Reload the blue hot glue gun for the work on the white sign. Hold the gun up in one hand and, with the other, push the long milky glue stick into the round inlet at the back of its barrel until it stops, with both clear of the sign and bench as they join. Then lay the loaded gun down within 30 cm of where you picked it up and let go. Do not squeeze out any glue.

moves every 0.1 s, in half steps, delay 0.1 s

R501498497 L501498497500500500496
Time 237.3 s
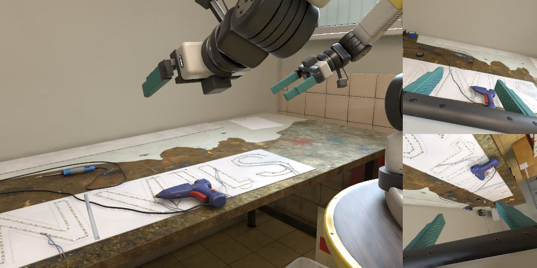C514 R555537501414550492512504401110e643449443 L485519400452536580586501551110e574433316

R496492495498504501500 L496506500497500499500
R490482491496512501500 L486520503495500498490
R479472484492522501500 L475534507492502495500
R472464481488530502497 L466544511489502493493
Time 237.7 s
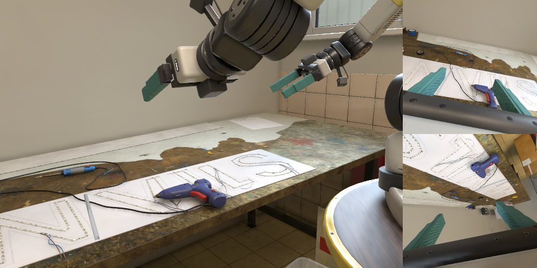C514 R554534500413550496505502400110e641447441 L482522401453539579586501551100e572434318

R470464481486532503500 L462550512486502492500
R471468485485530506500e444466446 L461552515486502492500
R470472488485528506500e492486456 L461552515486502492493
R469474490483530506500 L459554515486502492500
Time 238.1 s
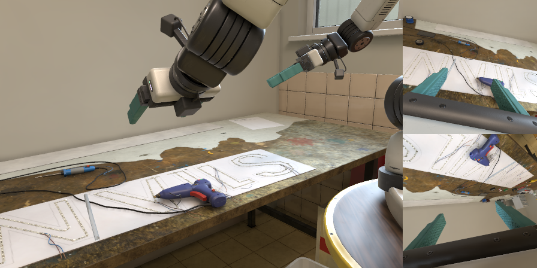C514 R546528497413549511482491402107e627437428 L473533405457550575587500549086e560437324

R466476489483532506497 L456556514485502493492
R460482491481530507500 L454558515484502491500
R460486496481530507500 L454558515484502491493
R460494500479530508500 L452558515484502491500
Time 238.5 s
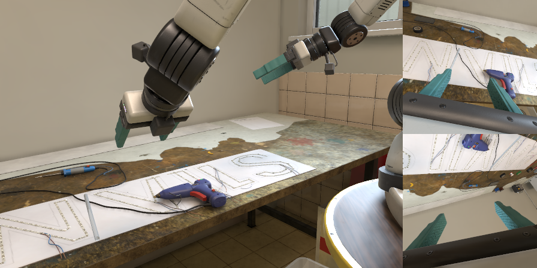C514 R538524496416548525460476411104e633437421 L463546408462561570588500547071e548443332

R460500500480528509496 L454558515485502493493
R456510503477528508500 L454558515485502493500
R455518506477528508500 L457558516485502493493
R453526506477528508500 L455558517484502491500
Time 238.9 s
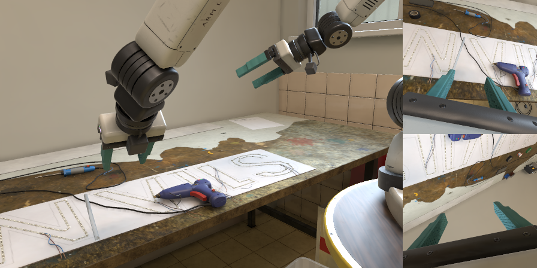C514 R528525497420548535444460427100e630437422 L452559412468571563589500545057e536451341

R452534509476526509495 L454558515482502492492
R448544510476526509500 L454556515483502494500
R446554509475526507497 L456556514485500493493
R444566506477528506500 L456558514485500493500
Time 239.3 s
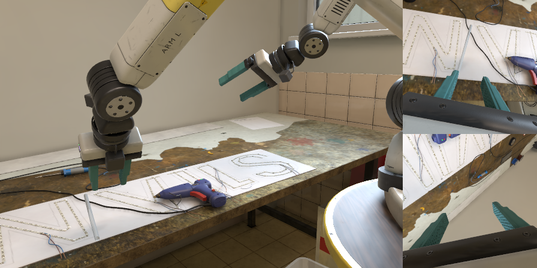C514 R517534499424551542435444449092e609434424 L442572416474581553590500544042e528463355

R444574499476528505497 L458554513485502493495
R446580492475528503500 L462548512487502494500
R448582485477528502496 L467540510490502495497
R453580477477528500500 L477528506492502496500
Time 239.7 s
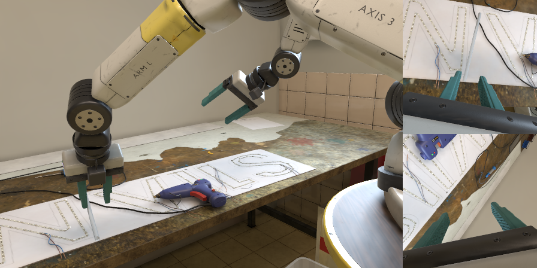C514 R504552499432557547428435475085e579438425 L433584419480587544591500542034e521478367

R459572470477528500497 L484518504495500498500
R466562466476528498500
R470554464475528496500
R474546463475526496500
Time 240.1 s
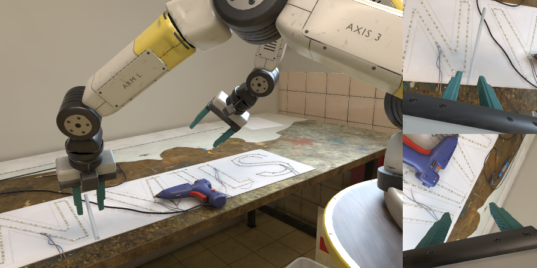C514 R495567493443566548425434503082e559445422 L430588420481589541591499542034e518486371

R479538465473524497496
R482532468473524495500
R483526472471522496500
R485522471471522496500
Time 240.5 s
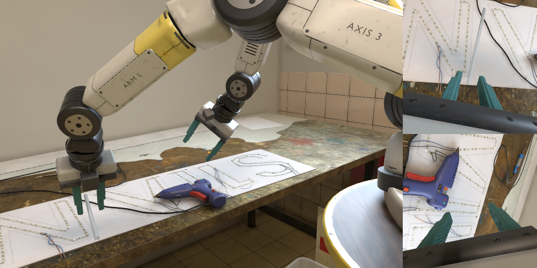C514 R490576486454578544426439530078e553449419 L430588420481589541591499542034e518485371

R489518476471522496497
R490516478469520497500
R489514483469518497500
R490510484469518497500
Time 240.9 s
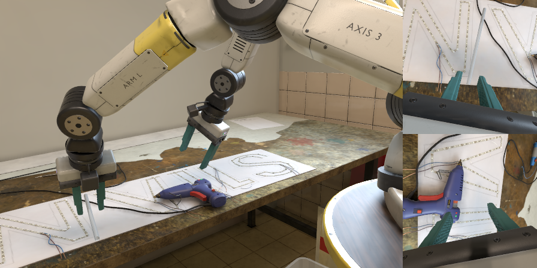C514 R487581481463587531432452555075e554450426 L430588420481589541591499542034e518485371

R492508484468518495500
R493508486466516495500
R491508488466516495497
R492506490466516495500
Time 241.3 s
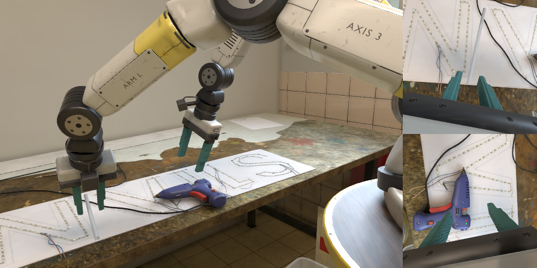C514 R485583478470594513439470573075e557452438 L430588420481589541591499542034e518485371

R494506489468516495500
R495506493468514495500
R495504493471512496500
R496502495478510498500
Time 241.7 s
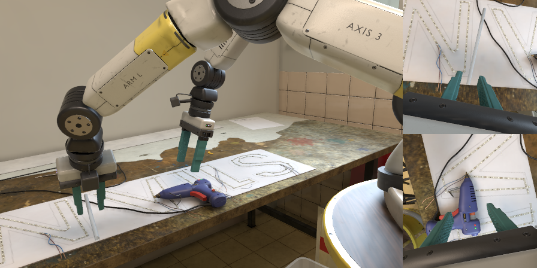C514 R483585477474596493447492585072e557458448 L430588420481589541591499542034e518485371

R498500494487506499500
R499498498494502500500
hold
hold
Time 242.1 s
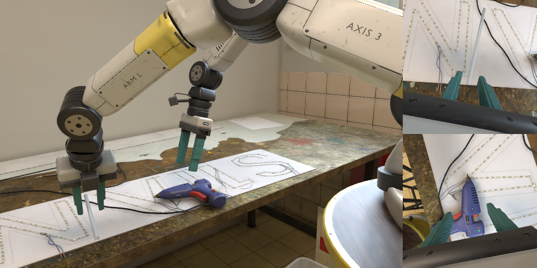C514 R482585477475596486451500587072e557461452 L430588420481589541591499542034e518485371

hold
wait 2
R502496495 L503498497
R504496494
L503496497
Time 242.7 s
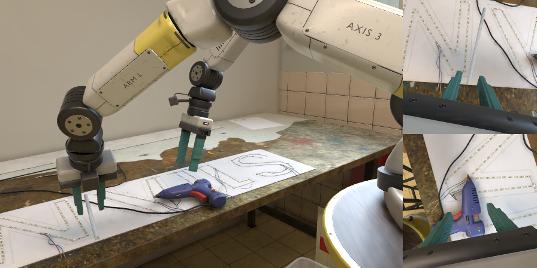C514 R482585476475596485451500587072e557461452 L430588420481589541591499542034e518485371

hold
hold
R497518497 L500514513
R492540495 L498530529
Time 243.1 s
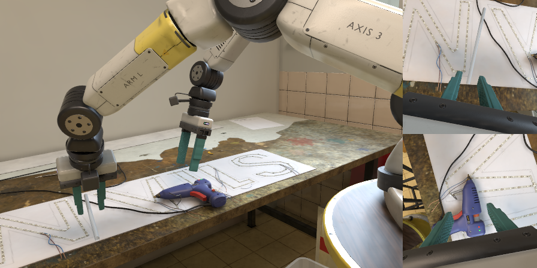C514 R483585476475596486451500587072e557461452 L430588420481589541591500542034e518485371

R489556493 L495542534
R489558493 L491546529
R489554493 L490548525
R488546491 L491548522
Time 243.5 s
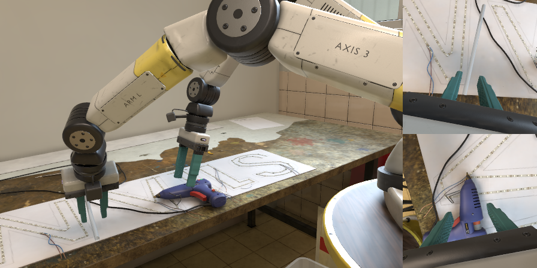C514 R480598475475596485451500587072e552467456 L428598428482589541591499542034e516494375

R491538493 L494542517
R493536494 L494534513
R493536494 L495520508
hold
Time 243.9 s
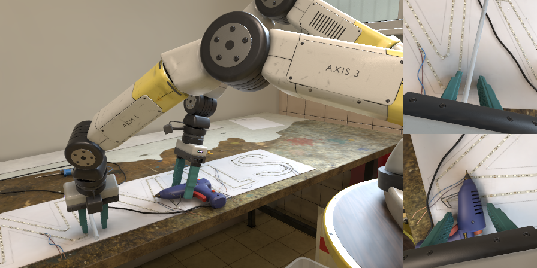C514 R478605474475596484451501587072e548473458 L427606431481589541591499542034e513504377

R502498499
R502498499503500501460 L504502500500500500466
R502498499501500502460
R502496499500500500460
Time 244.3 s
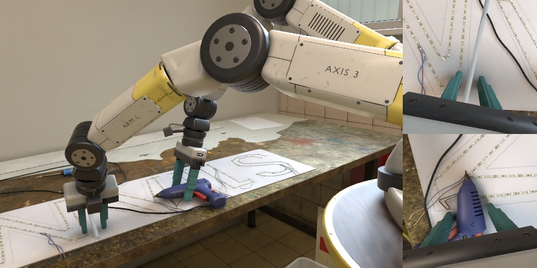C514 R478607474475596486451500587072e547474458 L426606432481589541590500543034e513504377

hold
R501498497500500500460
R501498497501500502460
R501498497501500502490
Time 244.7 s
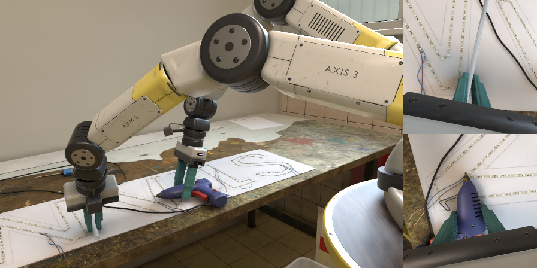C514 R478606474475596485451500587048e547474458 L426606432481589541591500542010e513505377

R501498497500500500490
R501498497500500500490
hold
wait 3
L504480499
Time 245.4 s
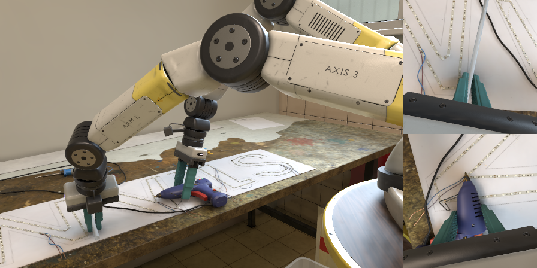C514 R478606474474596486451500587048e547474458 L426606432481589541591500542010e513504377

L506454498
L508430493e516460503
R501494497 L515422484500498500500
R502472499 L531428469500496500500
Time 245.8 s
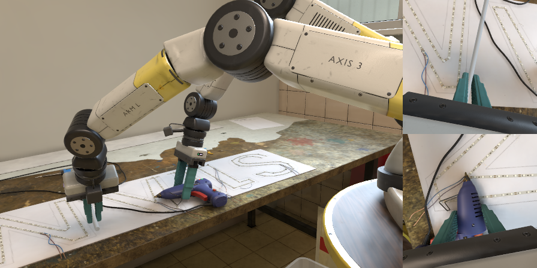C514 R478606474475596486451500587048e547474458 L427598431481589541591500543010e516498377

R501446497 L548440450500492500500
R492426490500506500500e504460460 L561454439500490500500
R480420480500516500500e498458448 L568464435500490500500
R466434470502526499500e488468445 L569470432499490498500
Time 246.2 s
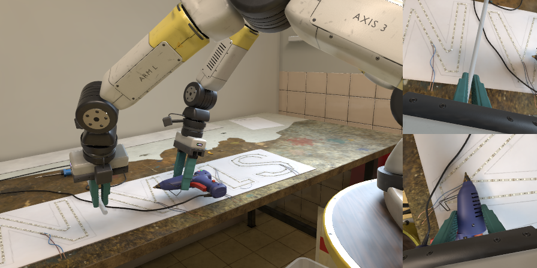C514 R477597473474595486453500588048e550468454 L436585422478589540588500547010e524479373

R456456461502532499500e475482443 L569472434499490498500
R450474457500536500500 L569472434499488498500
R449482455500538500500 L569472432499488498500
R449484455500538500500 L569470432499490498500
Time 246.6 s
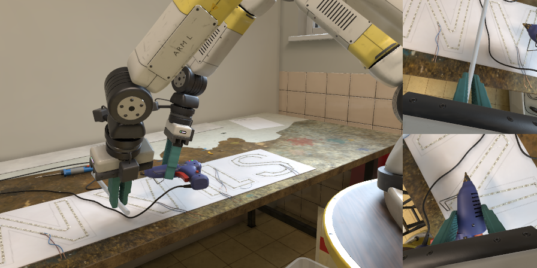C514 R469587467472596492471500596048e546462441 L449580410475589539584500554010e534461364

R449484455500538500500 L569470432498490501500
R449486455500538500500 L569470432498488501500
R449486455500538500500 L569472432499488498500
R449484455500538500500 L569472432499488498500
